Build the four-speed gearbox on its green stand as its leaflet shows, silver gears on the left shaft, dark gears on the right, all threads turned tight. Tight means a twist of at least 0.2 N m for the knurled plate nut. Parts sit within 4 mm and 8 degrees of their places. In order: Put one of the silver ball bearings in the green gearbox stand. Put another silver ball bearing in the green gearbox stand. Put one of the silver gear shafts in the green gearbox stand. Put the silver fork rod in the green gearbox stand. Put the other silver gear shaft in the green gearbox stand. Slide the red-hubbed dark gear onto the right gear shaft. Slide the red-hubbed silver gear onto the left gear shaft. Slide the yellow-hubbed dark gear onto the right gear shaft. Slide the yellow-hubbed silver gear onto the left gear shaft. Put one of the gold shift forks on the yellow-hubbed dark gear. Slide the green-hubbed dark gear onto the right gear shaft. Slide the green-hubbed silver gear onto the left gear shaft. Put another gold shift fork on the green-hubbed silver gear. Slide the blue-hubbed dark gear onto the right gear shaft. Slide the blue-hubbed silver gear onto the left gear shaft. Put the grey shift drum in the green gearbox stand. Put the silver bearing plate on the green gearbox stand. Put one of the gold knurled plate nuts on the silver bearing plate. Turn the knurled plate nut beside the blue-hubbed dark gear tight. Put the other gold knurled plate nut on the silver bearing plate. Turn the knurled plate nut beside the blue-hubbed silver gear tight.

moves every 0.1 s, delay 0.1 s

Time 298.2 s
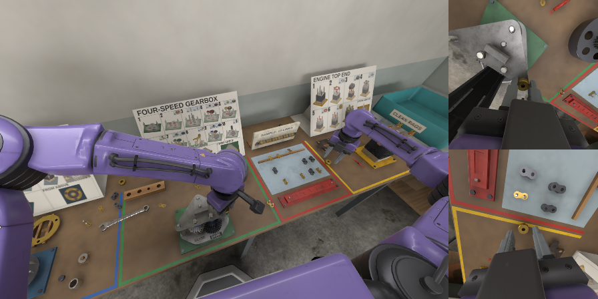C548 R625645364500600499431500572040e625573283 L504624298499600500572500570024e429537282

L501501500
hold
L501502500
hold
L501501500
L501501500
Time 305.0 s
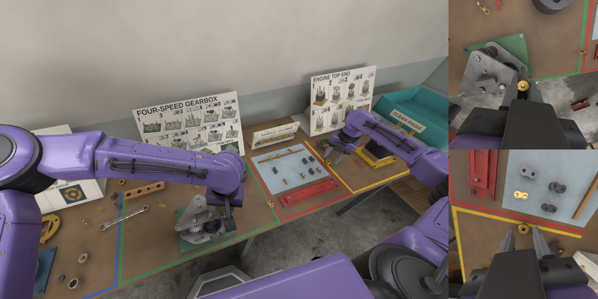C548 R625645365500600499431500572040e625573283 L504625298500600500596500472024e424547285

L499501500501569500500
L500501500500569500500
L500501500500568501500
L500501499500568501500
L500501499500568500500
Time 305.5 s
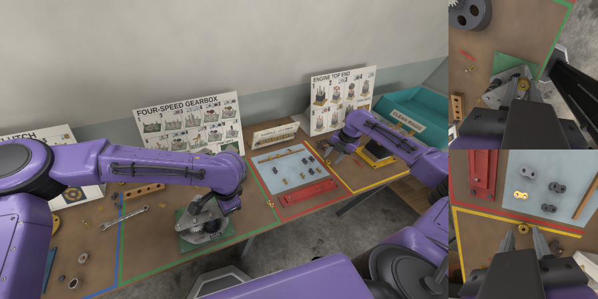C548 R625645364500600499431500572040e625573283 L504625298500600500534500406024e422554286

L500501499500569500500
L500501499500569500500
L500501499500569500500
L500501499500569500500
L500501499500569500500
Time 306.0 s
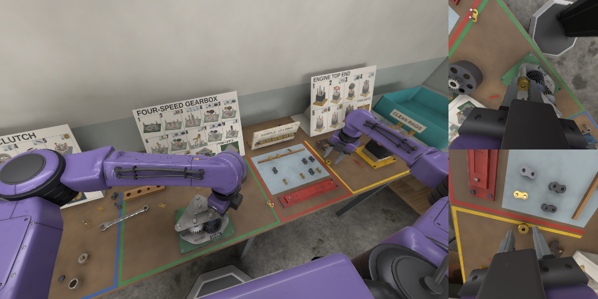C548 R625645364500600499431500572040e625573283 L504625298500600500437500423024e421562287

L499501499500569500500
L499501499500569500500
L499500499500569500500
L499501499500569500500
L499501499500568500500
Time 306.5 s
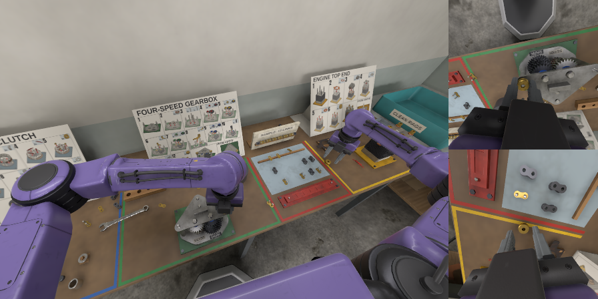C548 R625645364500600499431500572040e625573283 L503625298500600500403500526024e420572288

L499501499500568500500
L499501499500568500500
L499501499500569500500
L499501499500569500500
L499501499500569500500
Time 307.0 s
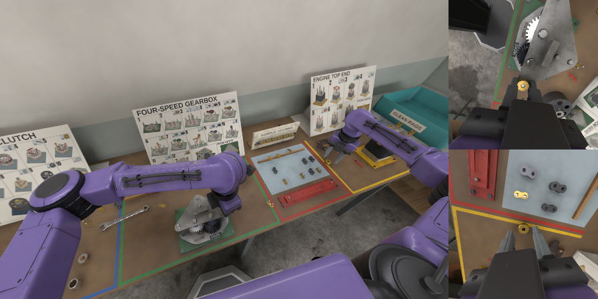C548 R625645364500600499431500572040e625573283 L504625298500600500473500596024e421581287

L499501499500556500500
L499501499500534500500
hold
hold
hold
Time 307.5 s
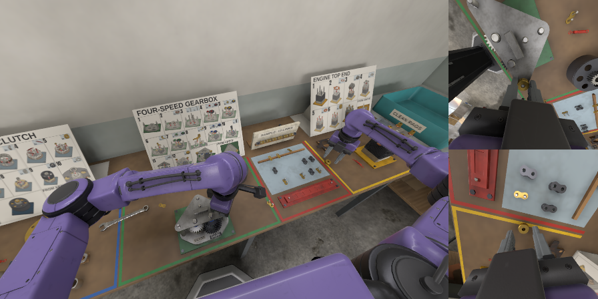C548 R625645364500600499431500572040e625573283 L504625298500600500533500594024e421585286

L499500500
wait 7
L499500500500496500510
L499500500500476500509
L499500499500451500500e498479503
L500500499500433500500
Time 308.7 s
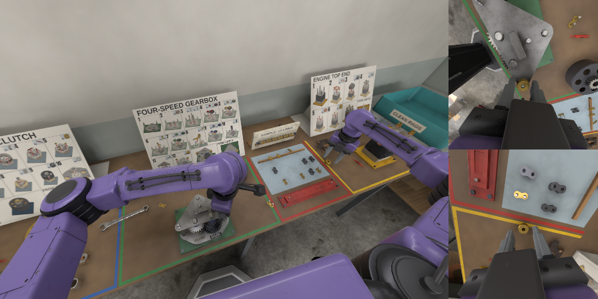C548 R625645364500600499431500572040e625573283 L504625298500600500519500598033e421584287

L500500499500427500500e498470503
L500500500500427500500e498471502
L500500500500427500500
L500499500500426500500e499469500
L500500500500426500500
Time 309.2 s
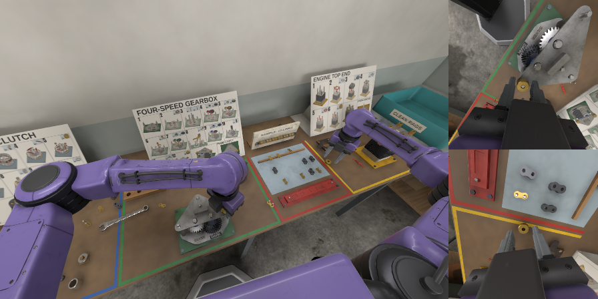C548 R625645365500600499431500572040e625573283 L504625298500600500421500562033e420571288

L500499500500426499500e500471498
L500499500500426499500
L500499499500426499500e505472497
L499500499500427500500
L500500500499427500500e507471495
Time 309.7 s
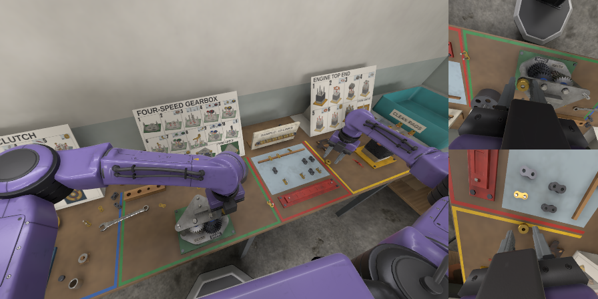C548 R625645365500600499431500572040e625573283 L504625298500600501411501455033e421557287

L500500500500426500500
L500500500499426499500e511470493
L499499500500426500500e511468491
L499499500500427499500
L500499500500427500500e515468489
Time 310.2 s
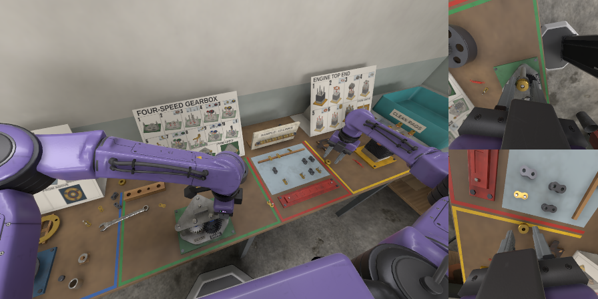C548 R625645365500600499431500572040e625573283 L504625298500600501502501400033e425543284

L500500500500426500500
L500500500499426499500e519470486
L500500500500426499500e520470484
L500499499500427499500
L500499500500427500500e525471480
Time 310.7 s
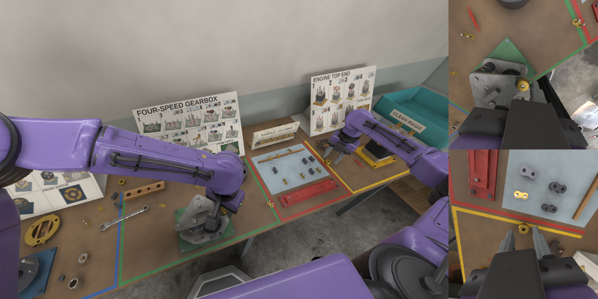C548 R625645364500600499431500572040e625573283 L504625298500600501591500459033e433529278

L500500500500435500500
L500500500500476500500
L500500500500524500467e488510508
L499500500499560500500
L500500500499572499500e472531522
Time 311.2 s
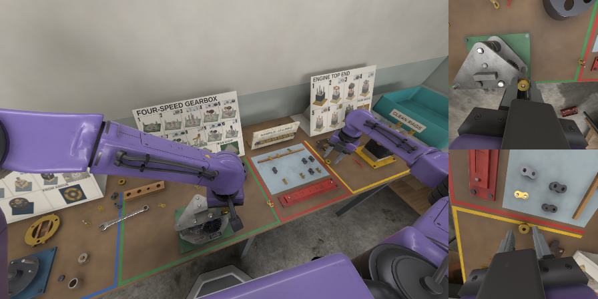C548 R625645365500600500431500572040e625573283 L503625298499600501600501499025e439522273

L500500500500575500500e474533520
L500500500500575500500
L500500500500574500500e479536516
L501500500500574500500
L501500500500574500500e483534512
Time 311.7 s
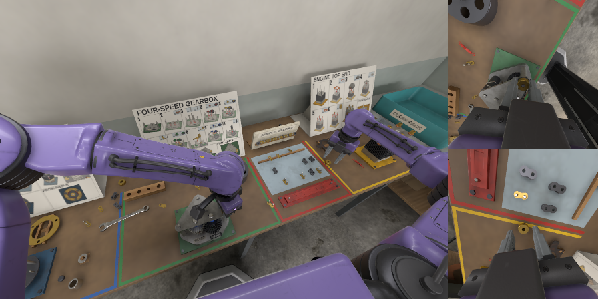C548 R625645364500600499431500572040e625573283 L503625298500600500532501405025e427538282

L501500500500574500500
L501500499500574500500e486534509
L501500499500574500500
L501500499500574500500e490535507
L501500498500574500500
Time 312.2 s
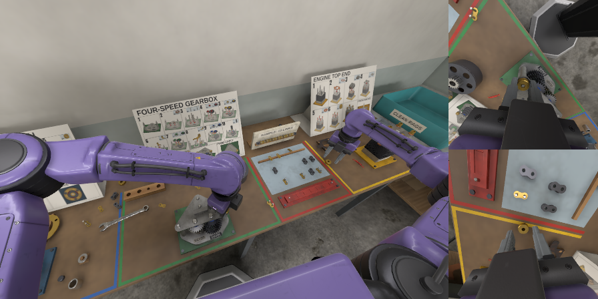C548 R625645364500600499431500572040e625573282 L503625298500600501428500430025e422552286

L500500498500574500500e494536505
L500500498499574500500
L500500498499574500500e497536503
Re500501500 L500500498500574500500
L499500498500575500500
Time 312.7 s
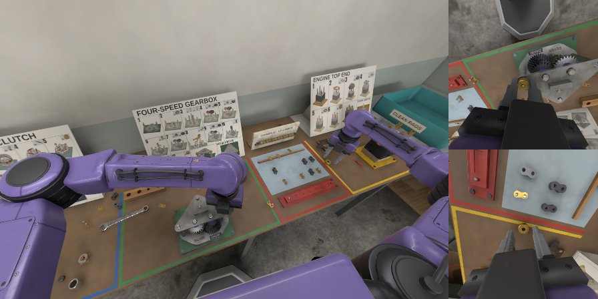C548 R625646364500600499431500572040e625573283 L504626298500600501406500534025e420568287

L499500498500575500500e499532499
L499500498500574501500
L499500498500574501500e502530498
L498500498500574501500
L498500499500570500500e504531496
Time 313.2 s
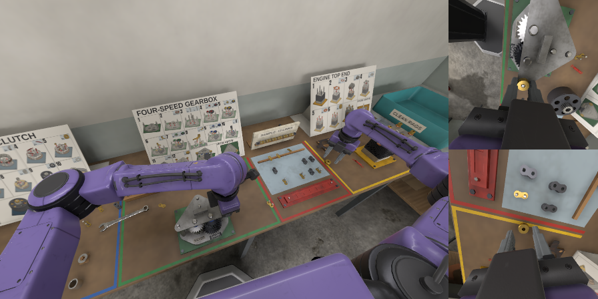C548 R625646364500600499431500572040e625573283 L504625298500600501479500598025e420577287

L498500499500549500500
L498500499500525500500
hold
hold
hold
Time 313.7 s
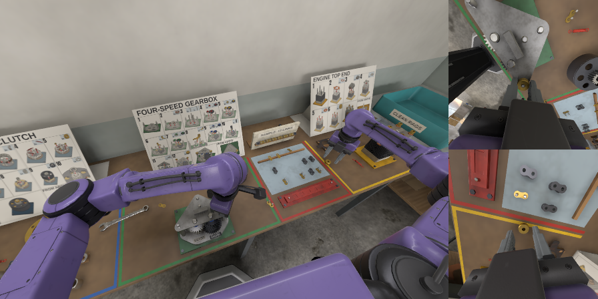C548 R625645364500600499431500572040e625573283 L504625298500600500534500594025e421586286

L499500500500500500500
hold
hold
hold
L499500500500500500500
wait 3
L499500500500474500510
L498500500500449500508e496478503
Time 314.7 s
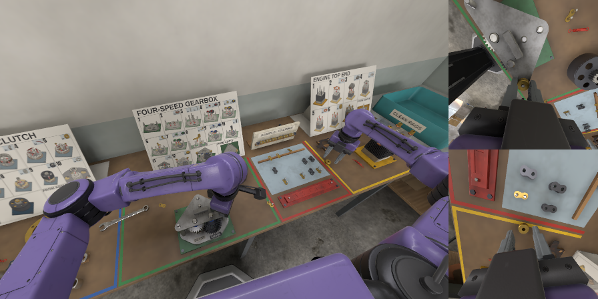C548 R625645365500600499431500572040e625573283 L504625298501600500529500596034e422585287

L498500500500430500500
L499500499500427500500e498470503
L500499499500426500500e498470502
L500499499500426500500
L500499500500426499500e499471500
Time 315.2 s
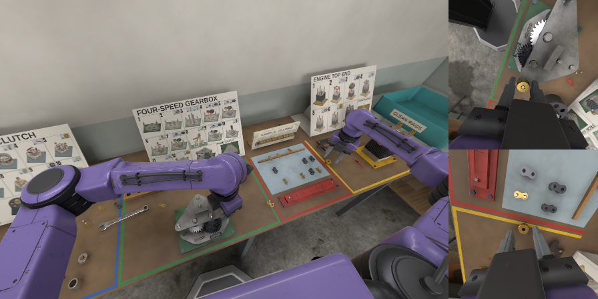C548 R625645365500600499431500572040e625573283 L504625298500600501437499577033e420574288

L500500500500426499500
L500500500500426499500e503473499
L500500500500426500500
L500499500500427500500e505470497
L500499500500427500500
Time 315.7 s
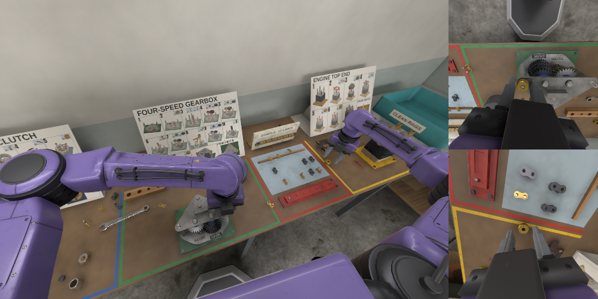C548 R625646365500600499431500572040e625573283 L504626298500600501403500476033e421561287

L500499500499426499500e505469494
L499499500500426499500e508470494
L500500500500426499500
L500500500500427500500e512468492
L500500500499426500500
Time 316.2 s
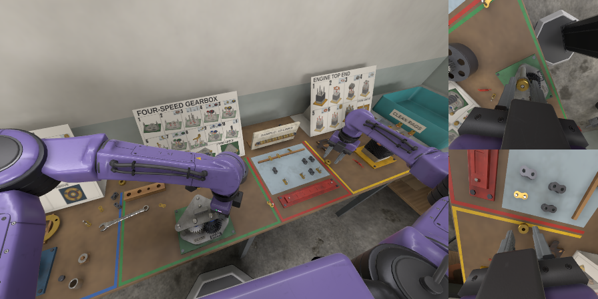C548 R625645365500600499431500572040e625573283 L504626298500600501480501402033e424547285

L500499500499426499500e514469489
L500499500500426499500
L500499499500427499500e518470486
L499500499500427500500
L499500500499427500500e522472483
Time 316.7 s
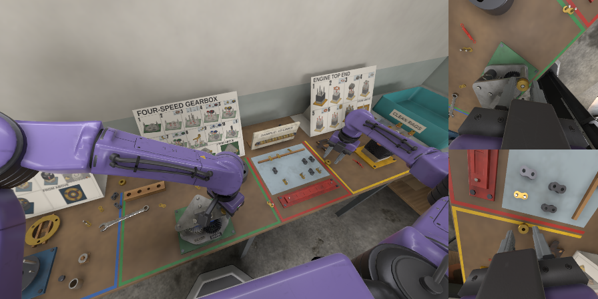C548 R625645365500600499431500572040e625573283 L504626298500600501586500449033e433530278

L500500500500426500500
L500499500500434499500e522477482
L500499500500476500500
L500500500500525500467
L499500500500560500500e476525518
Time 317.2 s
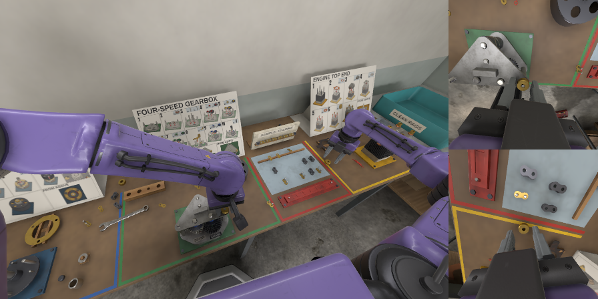C548 R625645365500600500431500572040e625573283 L503625298500600500600500509031e439522274

L499500501500572500500
L500500500500574500500e474534520
L500500500500574500500
L500500500500574500500e479535516
L501500500500574500500
